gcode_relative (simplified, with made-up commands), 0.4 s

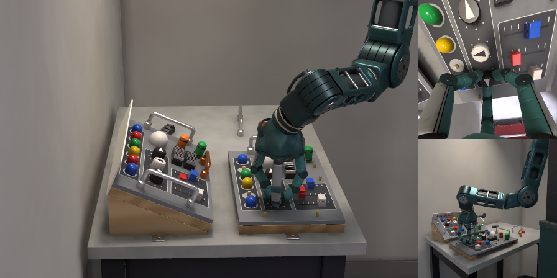R 241 299 905, 1 1 -100, -95 31 -1, 17, tips 0 -17 150, 15 9 151, -14 8 150. Base. Camera -84 1463 1546, 34 -85 -40, -93 -38 1

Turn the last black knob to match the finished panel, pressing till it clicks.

G91 G1 X0.8 Y0.2 Z12.6 A0.0 B0.0 C0.0 S40.9
